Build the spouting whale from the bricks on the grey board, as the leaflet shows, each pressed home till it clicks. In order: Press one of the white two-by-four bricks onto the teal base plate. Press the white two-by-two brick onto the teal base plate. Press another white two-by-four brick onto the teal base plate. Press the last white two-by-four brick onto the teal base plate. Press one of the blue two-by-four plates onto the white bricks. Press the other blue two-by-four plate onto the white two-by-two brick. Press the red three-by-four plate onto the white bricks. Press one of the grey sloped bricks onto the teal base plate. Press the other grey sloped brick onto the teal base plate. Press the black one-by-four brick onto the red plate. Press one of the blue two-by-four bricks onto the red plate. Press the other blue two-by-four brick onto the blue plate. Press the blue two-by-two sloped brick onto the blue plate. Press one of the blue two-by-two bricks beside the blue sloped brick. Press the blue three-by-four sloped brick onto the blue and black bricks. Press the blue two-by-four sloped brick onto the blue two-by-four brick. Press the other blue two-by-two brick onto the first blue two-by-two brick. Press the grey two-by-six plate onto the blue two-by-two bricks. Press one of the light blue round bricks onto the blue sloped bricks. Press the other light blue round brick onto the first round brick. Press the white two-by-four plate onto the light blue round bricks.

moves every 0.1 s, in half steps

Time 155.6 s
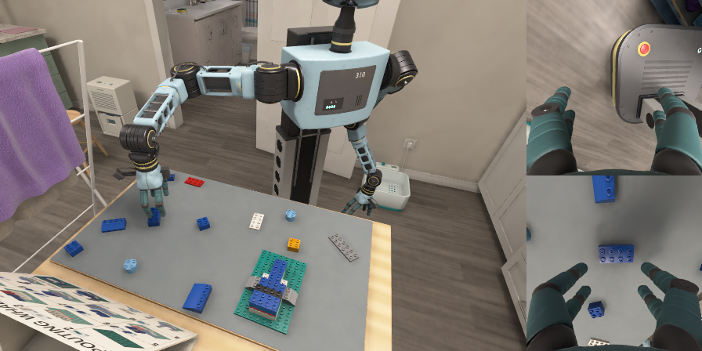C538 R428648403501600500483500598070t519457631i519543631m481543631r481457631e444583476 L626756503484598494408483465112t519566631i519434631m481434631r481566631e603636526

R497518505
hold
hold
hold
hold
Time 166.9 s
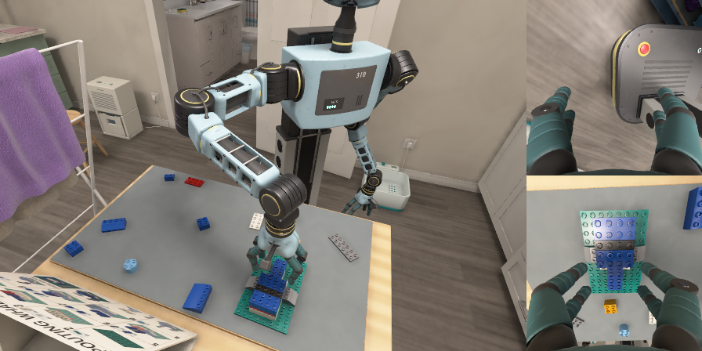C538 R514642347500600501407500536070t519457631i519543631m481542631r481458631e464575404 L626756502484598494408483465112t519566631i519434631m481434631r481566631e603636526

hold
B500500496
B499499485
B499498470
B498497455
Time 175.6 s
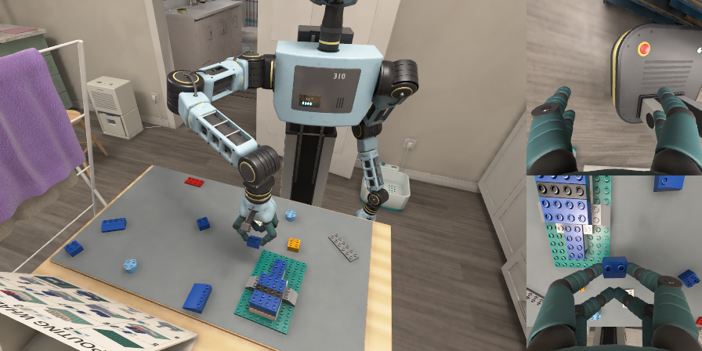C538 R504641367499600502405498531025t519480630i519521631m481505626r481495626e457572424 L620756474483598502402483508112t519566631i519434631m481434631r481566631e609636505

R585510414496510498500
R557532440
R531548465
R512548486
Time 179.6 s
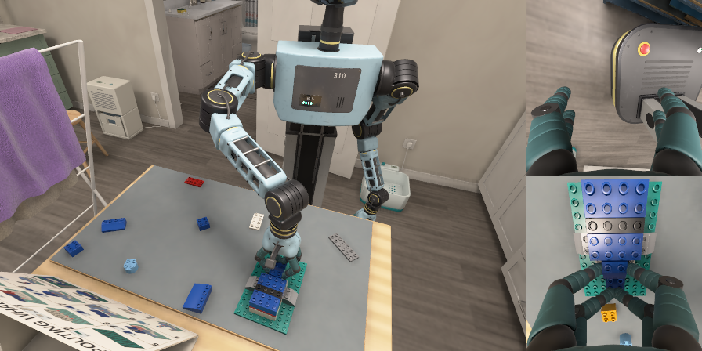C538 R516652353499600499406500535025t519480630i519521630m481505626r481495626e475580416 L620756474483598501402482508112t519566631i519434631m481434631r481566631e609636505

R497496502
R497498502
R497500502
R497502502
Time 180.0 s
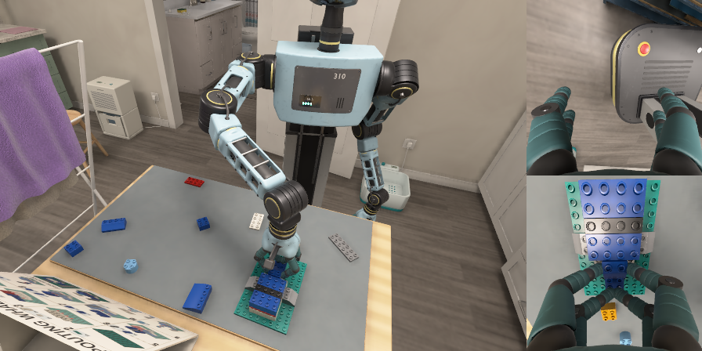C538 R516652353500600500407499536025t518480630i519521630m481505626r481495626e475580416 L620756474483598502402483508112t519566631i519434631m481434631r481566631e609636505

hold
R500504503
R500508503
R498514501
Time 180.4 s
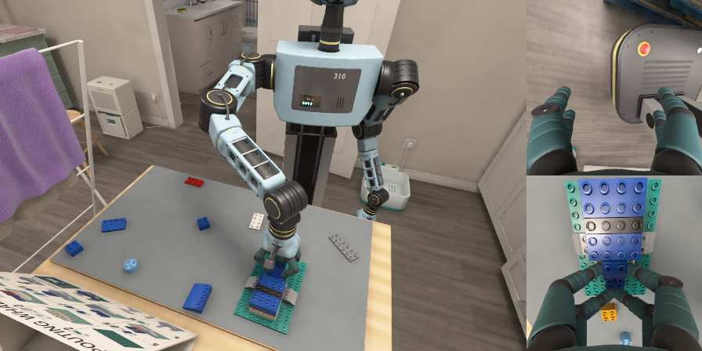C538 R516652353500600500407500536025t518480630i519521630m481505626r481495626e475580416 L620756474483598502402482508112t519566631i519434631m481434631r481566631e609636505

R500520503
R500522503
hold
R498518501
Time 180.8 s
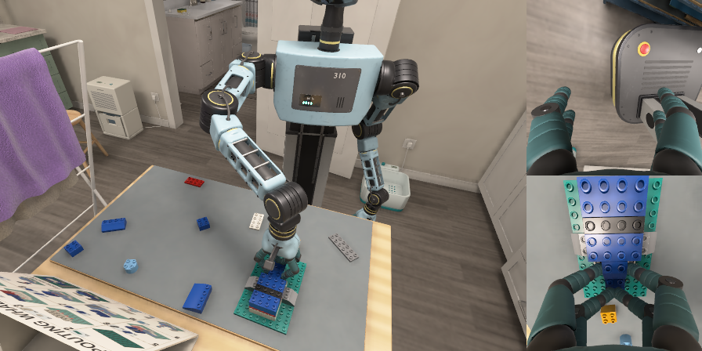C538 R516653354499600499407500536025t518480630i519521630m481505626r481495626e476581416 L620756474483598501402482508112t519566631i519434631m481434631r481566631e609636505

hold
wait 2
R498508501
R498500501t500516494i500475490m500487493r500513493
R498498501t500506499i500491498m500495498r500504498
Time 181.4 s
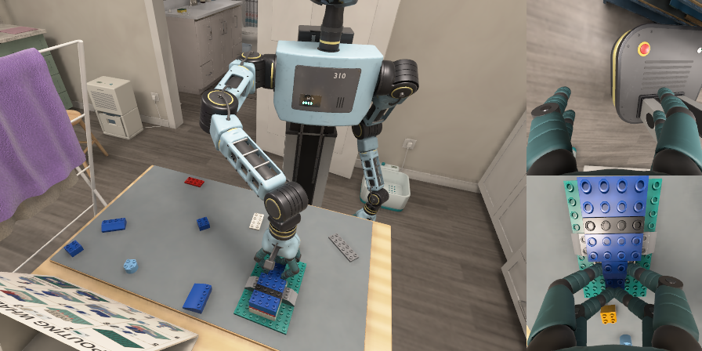C538 R516653353499600499407499536025t518480630i519521630m481505626r481495626e475581416 L620756474483598502402482508112t519566631i519434631m481434631r481566631e609636505

R498498501t500499500i500501500m500501500r500499500
R500498503t500497500i500503500m500503500r500497500
Rt500496500i500505500m500505500r500496500
R500498503t500494500i500506500m500513502r500487502
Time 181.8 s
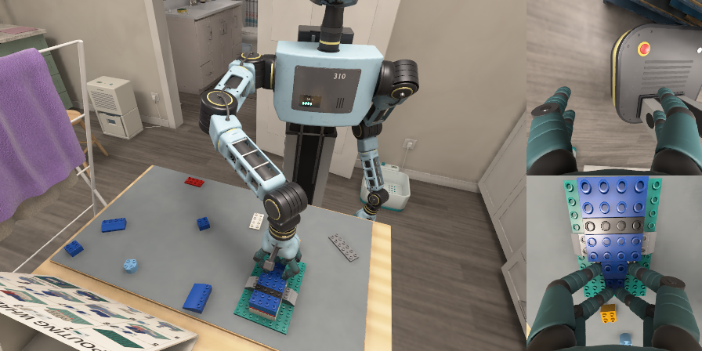C538 R516653353500600500407499536032t518477630i519525630m481508627r481492627e475581416 L620756474483598502402483508112t519566631i519434631m481434631r481566631e609636505

R500496503i500504500m500515503r500485503
R500482503t500499500i500499500m500513503r500487503
R496464505t500501501i500498501m500509503r500491503
R481444518500504500500
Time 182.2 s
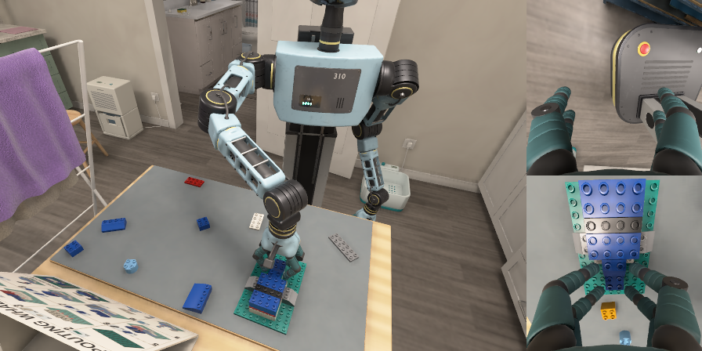C538 R515650354500600500407499536038t518473631i519527631m481523630r481477630e474579416 L620756474483598502402482508112t519566631i519434631m481434631r481566631e609636505

R461436535500512500500t500500501i500500501m500504501r500496501
R431450561500524500500t500499500
R407474582500536500500e384470562
R391494597502548499500e379480576
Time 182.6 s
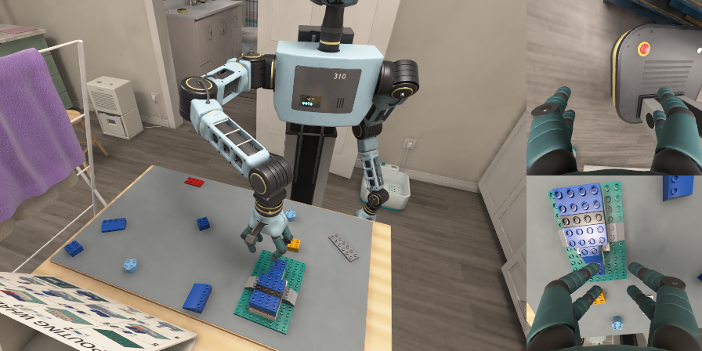C538 R508642360499600499410500544038t518473631i519527631m481527631r481473631e460574422 L620756474483598502402482508112t519566631i519434631m481434631r481566631e609636505

R387502603502554499500e383484591
R386504604503558498500
R389506604504560499500
R392506599504556499500
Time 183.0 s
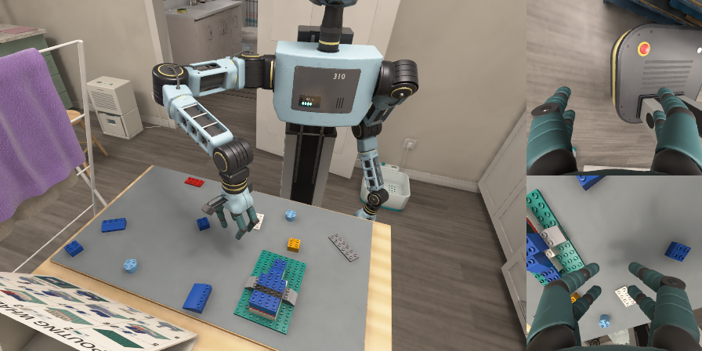C538 R486642379500600499431501573038t518473631i519527632m481527631r481473631e440572439 L620756474483598502402483508112t519566631i519434631m481434631r481566631e609636506

R400508593503550500500
R413512580503540500500
R426518570503530500500
R445528553503520500500
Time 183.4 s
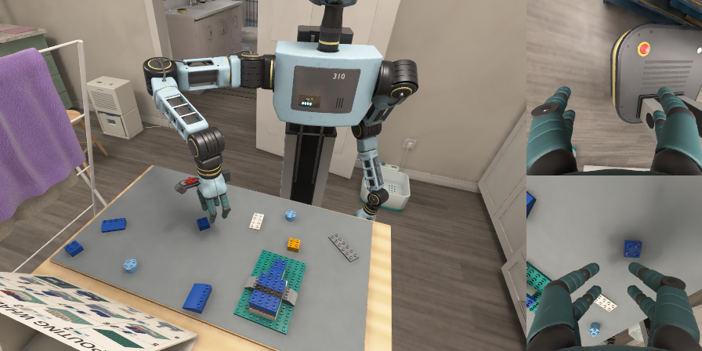C538 R470644393501600499452501588038t518473631i519527632m481527631r481473631e430574457 L620756474483598502402483508112t519566631i519434631m481434631r481566631e609636506

R461534538501512502500
R479532522501506502500
R491524512
R498514504
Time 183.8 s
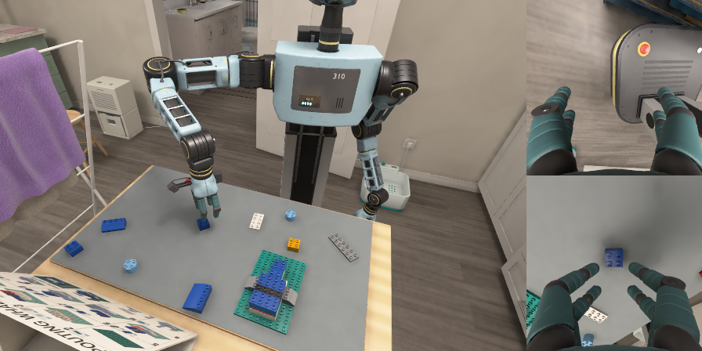C538 R465650398500600500457500590038t518473631i519527632m481527631r481473631e428576463 L620756474483598502402483508112t519566631i519434631m481434631r481566631e609636506

R501508502
hold
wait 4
R503498500
hold
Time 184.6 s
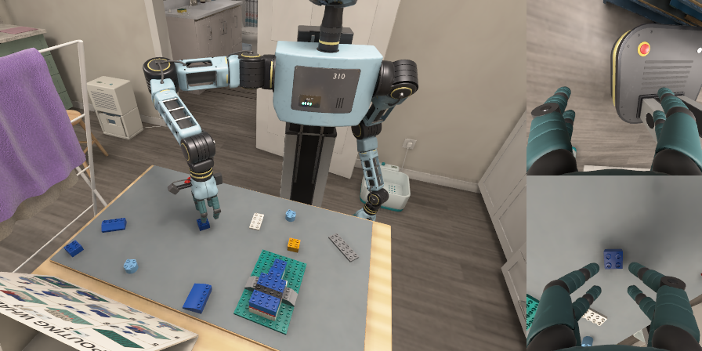C538 R465651398500600500457500590038t518473631i519527632m481527631r481473631e428576462 L620756474483598502402483508112t519566631i519434631m481434631r481566631e609636506

hold
R503498500
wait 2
R504516502
R504532502
R504540502
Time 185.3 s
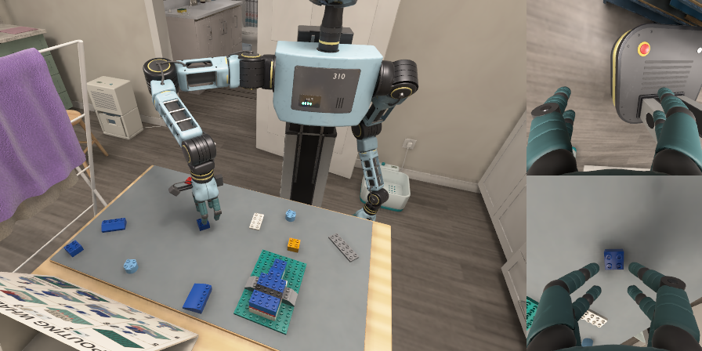C538 R465653398500600500457500590038t518473631i519527632m481527631r481473631e428577461 L620756474483598502402483508112t519566631i519434631m481434631r481566631e609636506

R503538500
R501532502
R501522502t500506500i500494500m500494500r500506500
R502514503t500511500m500489500r500511500
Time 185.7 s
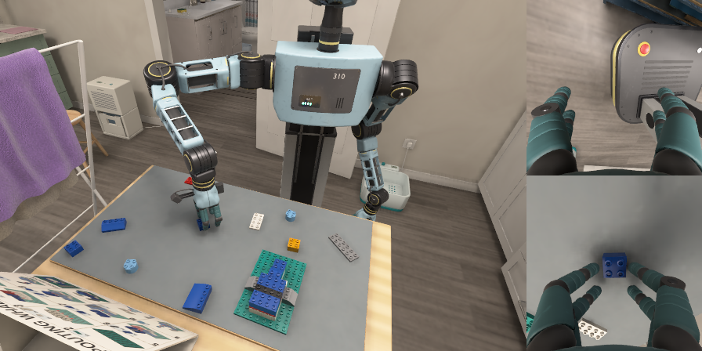C538 R465659398500600501457500590036t518474631i519526632m481526631r481474631e429578460 L620756474483598502402483508112t519566631i519434631m481434631r481566631e609636506

Rt500505500i500494500m500495500r500505500
R501502502t501500500i500499500m500495500r500505500
Rt500505498i500491497m500494498r500506498
Rt500514495i500479492m500482493r500518493
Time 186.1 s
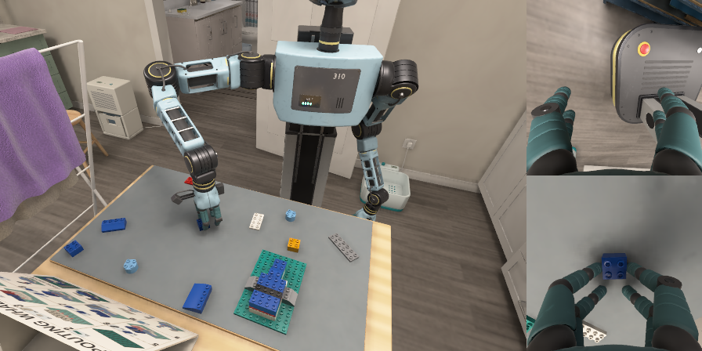C538 R465660398500600500457500590029t519478631i519523632m481518631r481482631e429578460 L620756474483598502402483508112t519566631i519434631m481434631r481566631e609636506

Rt500522491i500469486m500473486r500527486
Rt500523491i500467485m500476487r500524487
Ri500467484m500484491r500516491
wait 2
R501496502
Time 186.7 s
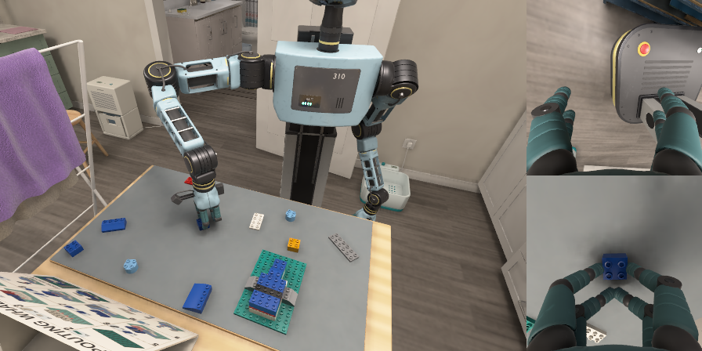C538 R465660398500600500457500590025t519480630i519522631m481505626r481495626e429578460 L620756474483598502402483508112t519566631i519434631m481434631r481566631e609636506

R503490500
R506476498500498500500
R517460492500496500500
R546448472500486500500e513482462
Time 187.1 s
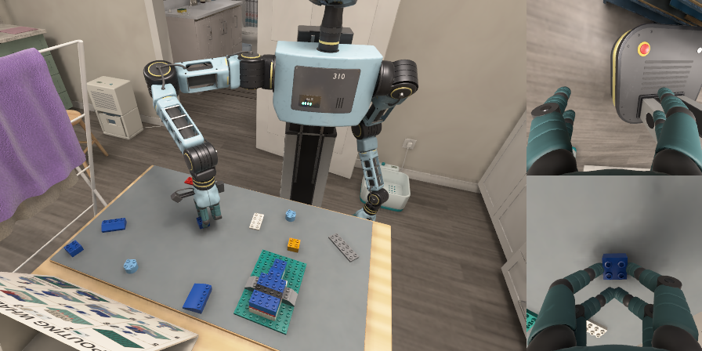C538 R465658398500600500456500590025t519480630i519522631m481505626r481495626e429578460 L620756474483598502402483508112t519566631i519434631m481434631r481566631e609636506

R580442450500474500500e530474431
R612448429500458500500
R629456418500446500500
R635462413500438500500
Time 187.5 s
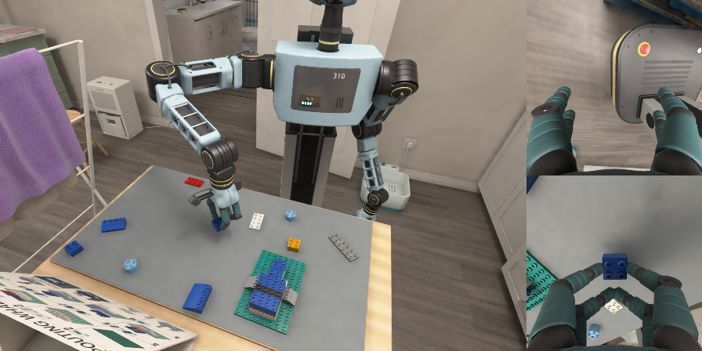C538 R479649389500600500442500581025t519481630i519522631m481505626r481495626e436574445 L620756474483598502402483508112t519566631i519434631m481434631r481566631e609636505

R637464412500434500500
R635466416499436498500
R631470418497442500500
R619484428497454500500
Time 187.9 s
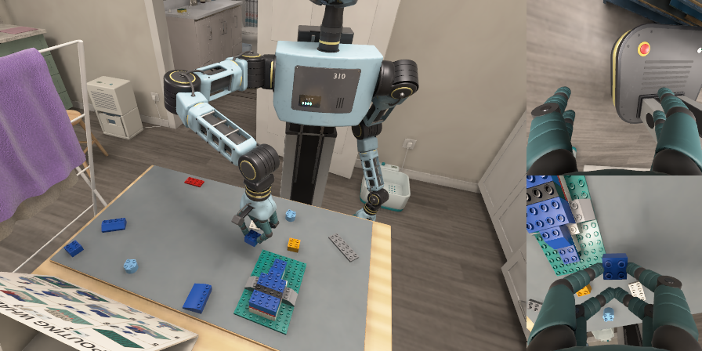C538 R505642372500600502414499550025t519481630i519522631m481505626r481495626e454573426 L620756474483598502402483508112t519566631i519434631m481434631r481566631e609636505

R601500437497464500500
R568526457496478498500e571512465
R537544476496488498500
R514544492
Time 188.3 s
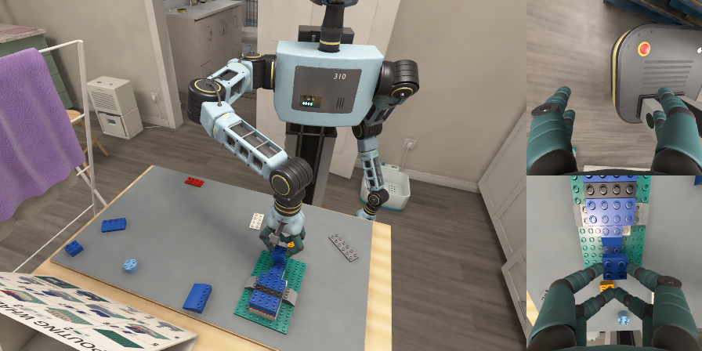C538 R519645363500600501406499535025t519481630i519522631m481505626r481495626e469575418 L620756474483598502402482508112t519566631i519434631m481434631r481566631e609636505

R502534499
R498520501
R498510501
R498504501
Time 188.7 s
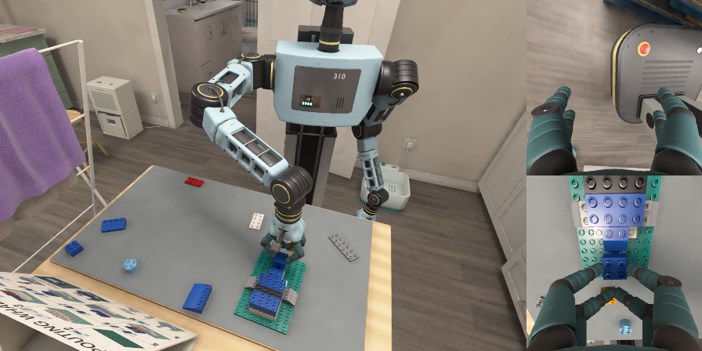C538 R519650363500600500406500535025t519481630i519522631m481505626r481495626e470577418 L620756474483598502402483508112t519566631i519434631m481434631r481566631e609636506

hold
hold
hold
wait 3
R497500502
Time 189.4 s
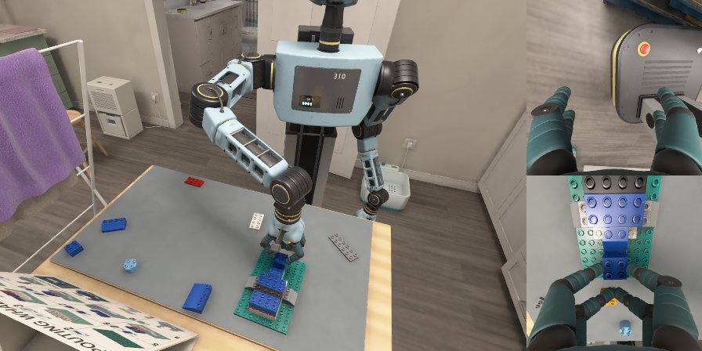C538 R519650362500600500406500535025t519481630i519522631m481505626r481495626e469577418 L620756474483598502402483508112t519566631i519434631m481434631r481566631e609636505

hold
Ri501466483
R500498503
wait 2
R501500502
R502502499
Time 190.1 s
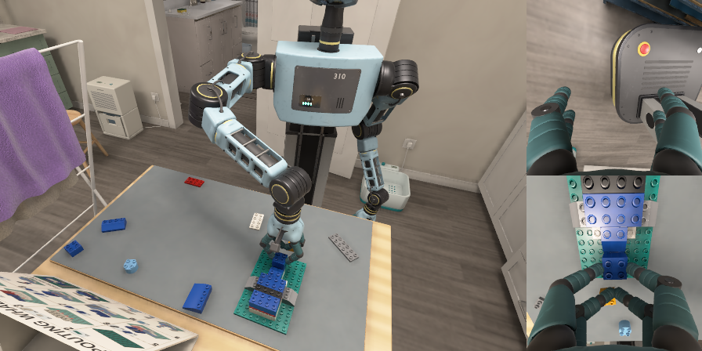C538 R519650363500600500406500535025t519481630i519522631m481505626r481495626e469577418 L620756474483598502402483508112t519566631i519434631m481434631r481566631e609636505

hold
R500502497
R499502498
R500504500
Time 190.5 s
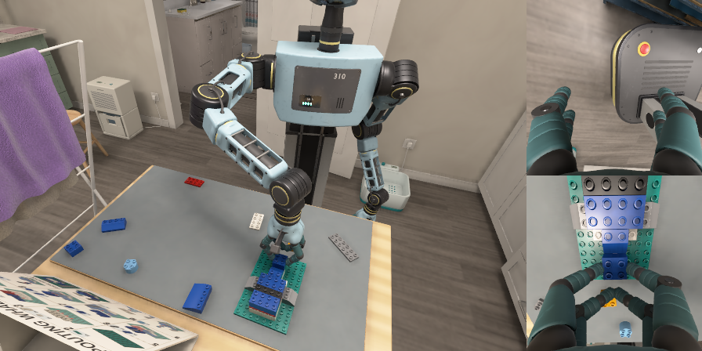C538 R519651362500600500406500535025t519481630i519522631m481505626r481495626e470577418 L620756474483598502402483508112t519566631i519434631m481434631r481566631e609636505

R500504503
R500508503
R500512503
R500518503
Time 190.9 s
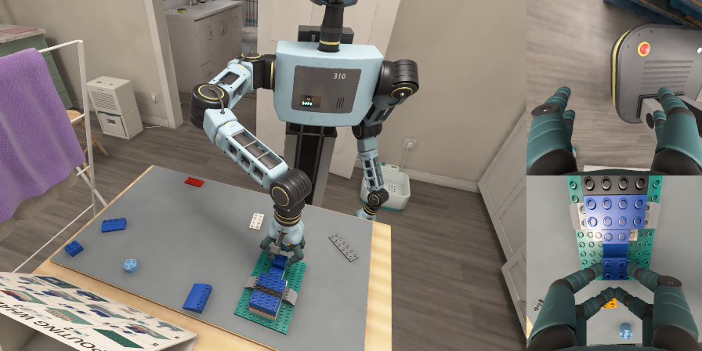C538 R519651362500600499406500535025t519480630i519521631m481505626r481495626e470578418 L620756474483598502402482508112t519566631i519434631m481434631r481566631e609636505

R500520503
R500522503i501467483
hold
R498520501
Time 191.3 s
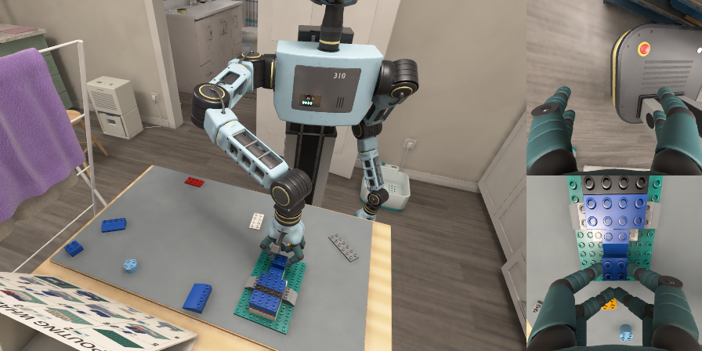C538 R519652362499600498406500535025t519481630i519521630m481505626r481495626e470578418 L620756474483598501402482508112t519566631i519434631m481434631r481566631e609636505

Ri500467485
hold
hold
hold
R498502501
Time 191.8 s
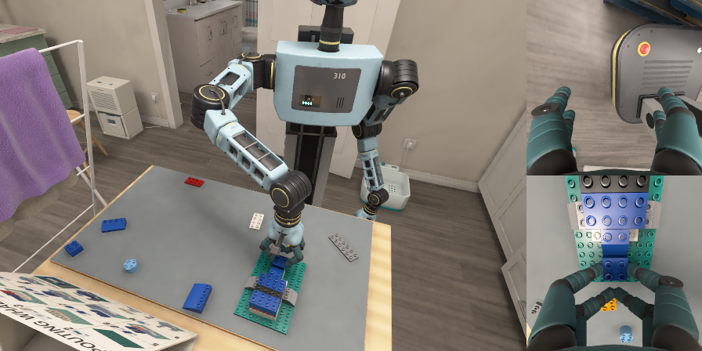C538 R519653362500600499406500535025t519481630i519522630m481505626r481495626e470578418 L620756474483598502402482508112t519566631i519434631m481434631r481566631e609636505

R498494501
R498494501
R498496501502502499500
hold
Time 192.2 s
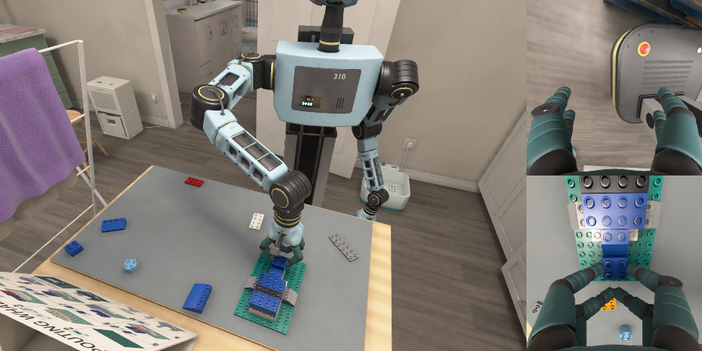C538 R519652362500600500406500535025t519481630i519522631m481505626r481495626e470578418 L620756474483598502402483508112t519566631i519434631m481434631r481566631e609636506

R500498503
R500500503
R500502503
R500504503
R500506503
R500512503
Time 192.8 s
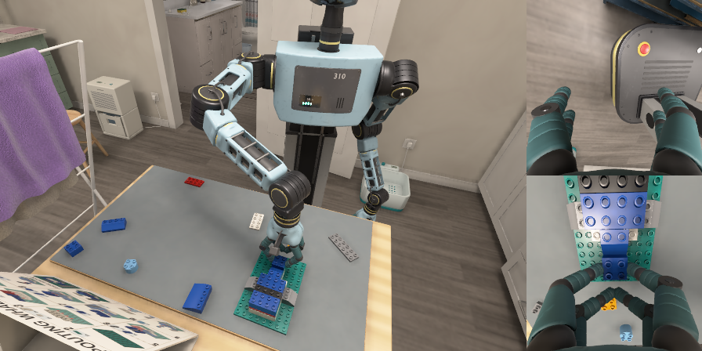C538 R519652362500600500406500535025t519481630i519522631m481505626r481495626e470578418 L620756474483598502402483508112t519566631i519434631m481434631r481566631e609636505

R500520503
R500522503
R500524503503500500500
hold
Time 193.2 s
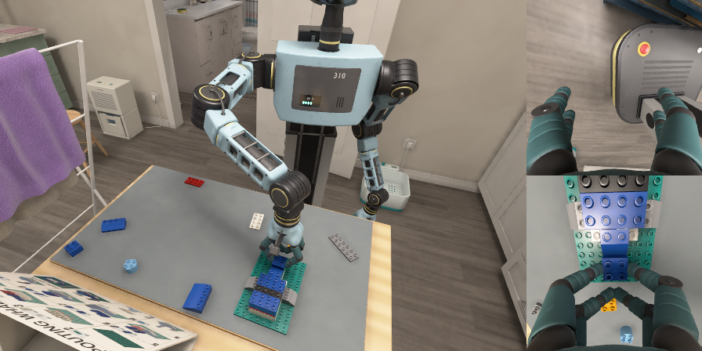C538 R519653362500600499407500536025t519481630i519522631m481505626r481495626e470579418 L620756474483598501402483508112t519566631i519434631m481434631r481566631e609636505

hold
hold
R500510503
R500500503t500516494i500474490m500488494r500512494
R500498503t500506498i500491497m500496498r500504498
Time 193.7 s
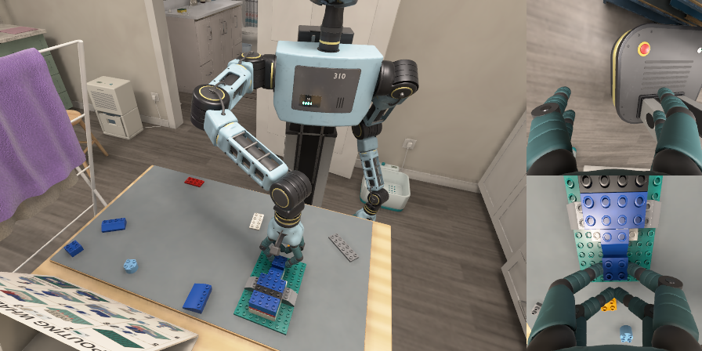C538 R519653362499600499406500535025t519481630i519522631m481506626r481494626e470578418 L620756474483598502402482508112t519566631i519434631m481434631r481566631e609636505

R500496503t500499500i500501500m500501500r500499500
Rt500497500i500503500m500503500r500497500
Rt500495500i500504500m500505500r500495500
Rt500494501i500505500m500513503r500487503
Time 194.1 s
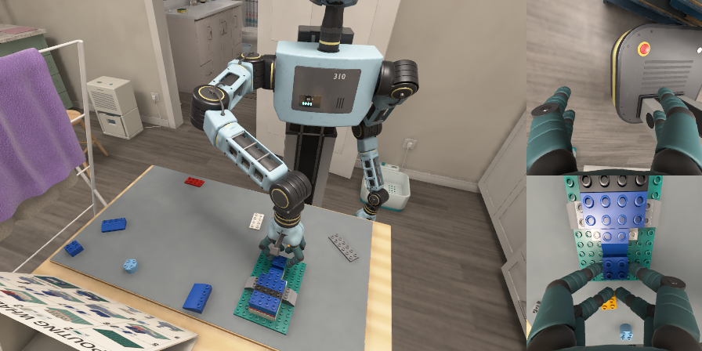C538 R519652362500600500406500535034t519476630i519526631m481510627r481490627e470578418 L620756474483598502402483508112t519566631i519434631m481434631r481566631e609636506

R500494503i500503500m500515504r500485504
R498472501t500499500i500499500m500513503r500487503
R498448501m500508502r500492502
R500442503m500505501r500495501
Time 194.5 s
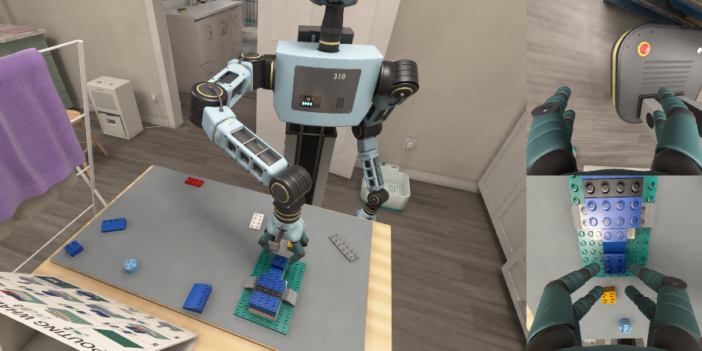C538 R519647362500600500406500535036t519474631i519527631m481524630r481476630e469577418 L620756474483598502402483508112t519566631i519434631m481434631r481566631e609636506

R500452503
R501472502
hold
hold
